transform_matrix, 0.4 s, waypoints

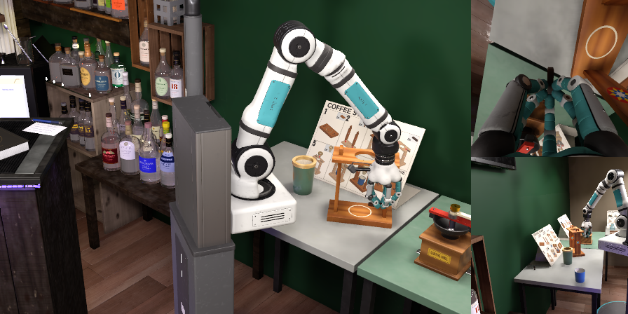R 479 -65 138, 7 0 -100, 99 10 7, 12, tips 0 -17 146, 17 -3 145, 7 9 146, -8 11 145, -11 -3 146. Base. Camera -513 -1512 1110, 29 85 -43, 95 -32 1
matrix: -0.100 0.992 0.071 0.479 0.995 0.100 -0.001 -0.065 -0.008 0.070 -0.997 0.138; gripper: 0.012; thumb: 0.000 -0.017 0.146; index: 0.017 -0.003 0.145; middle: 0.007 0.009 0.146; ring: -0.008 0.011 0.145; little: -0.011 -0.003 0.146
base: 0.000 0.000 0.000

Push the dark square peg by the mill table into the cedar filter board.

matrix: -0.027 0.967 0.254 0.541 0.999 0.031 -0.010 -0.066 -0.017 0.254 -0.967 0.256; gripper: 0.000; thumb: 0.000 -0.014 0.144; index: 0.012 -0.009 0.144; middle: -0.001 0.004 0.142; ring: -0.006 0.010 0.144; little: -0.005 0.003 0.142
